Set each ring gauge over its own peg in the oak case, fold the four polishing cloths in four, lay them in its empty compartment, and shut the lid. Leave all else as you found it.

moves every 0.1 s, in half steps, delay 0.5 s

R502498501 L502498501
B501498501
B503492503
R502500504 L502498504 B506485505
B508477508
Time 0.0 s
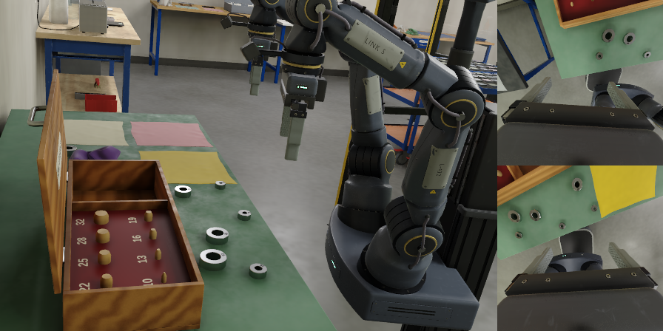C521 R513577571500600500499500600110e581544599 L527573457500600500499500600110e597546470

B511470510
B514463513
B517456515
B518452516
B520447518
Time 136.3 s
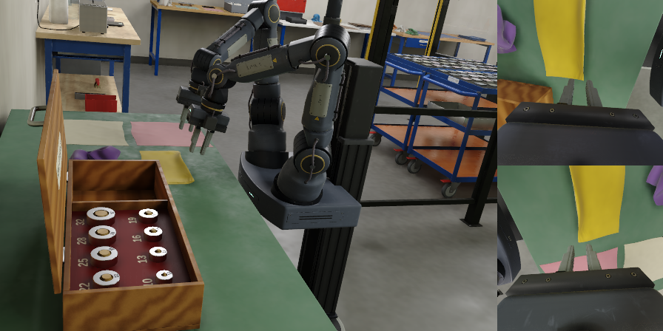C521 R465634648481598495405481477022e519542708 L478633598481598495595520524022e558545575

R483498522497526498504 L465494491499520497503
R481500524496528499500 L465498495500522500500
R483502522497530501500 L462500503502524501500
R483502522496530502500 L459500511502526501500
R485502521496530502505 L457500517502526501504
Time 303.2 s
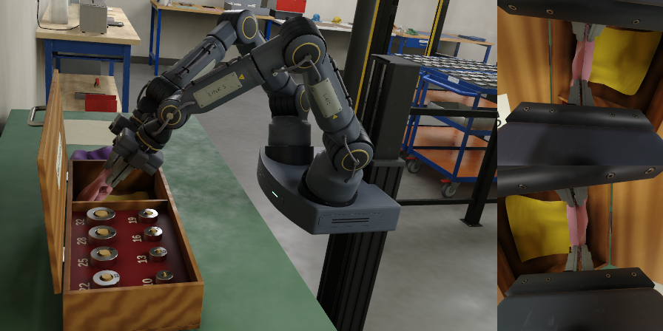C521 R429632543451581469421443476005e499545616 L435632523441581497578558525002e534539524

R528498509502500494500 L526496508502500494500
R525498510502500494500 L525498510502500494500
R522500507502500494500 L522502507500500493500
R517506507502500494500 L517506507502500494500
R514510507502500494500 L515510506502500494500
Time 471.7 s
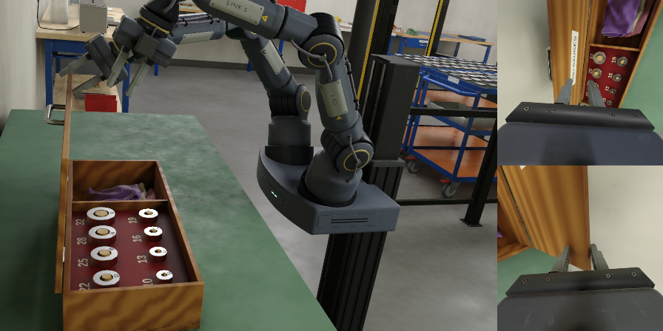C521 R404581544422557476445418483037e502541617 L445567493460591488587542527029e542535520

R530510513
R528512512500502500497
R528512512
R526510511500500500497
R525510510
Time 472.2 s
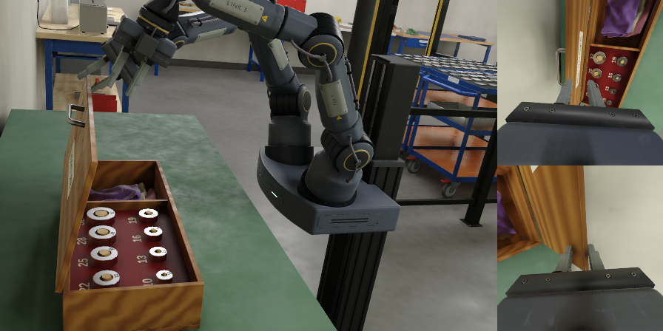C521 R413581547422557476445418483029e509534621 L445567493460591488587542526029e542535520

R520508509
R519508508
R516506509
R514504507
R511502505
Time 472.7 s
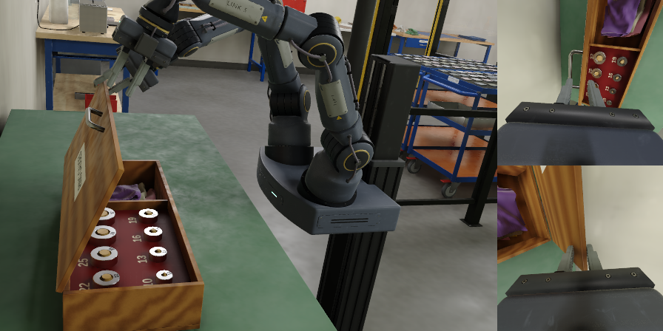C521 R421584550422558476445418483024e515530623 L445567493460591488587542527029e542535520

R507500505
hold
hold
L499506502500500500497
L494514501500500500495
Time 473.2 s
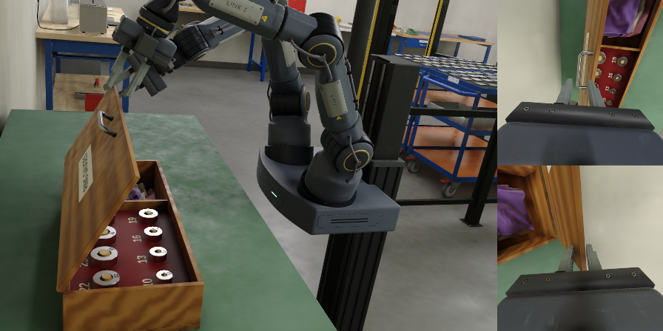C521 R426586551422558476445418483023e519528624 L445567493460591488587542527029e542535520

L490522500
L488528499
L487532498
L485536497
L484538499
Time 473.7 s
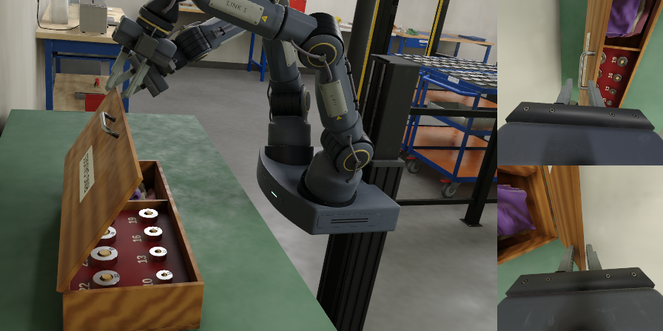C521 R427586551422558476445418483023e519528624 L445568493460591488587542527029e542535520

L484538499
L487532498
L488528499
L490524500
L493516500e492512490
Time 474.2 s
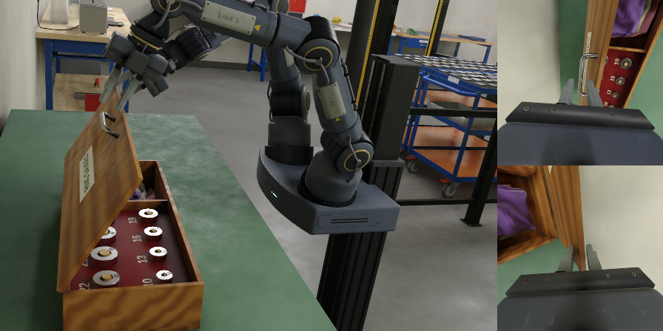C521 R427586551422558476445418483023e519528624 L442575492460591488587542527024e540537518

L497508501
hold
hold
hold
L502496504500500500495
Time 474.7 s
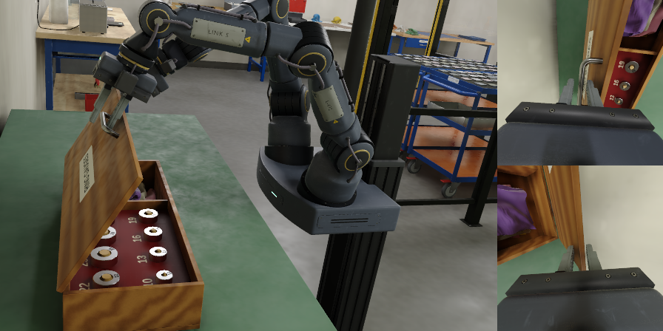C521 R427586551422558476445418483023e519528625 L437586491460591488587542527024e537540517

hold
hold
L502498501499500502495
hold
L501498503498500499495
hold
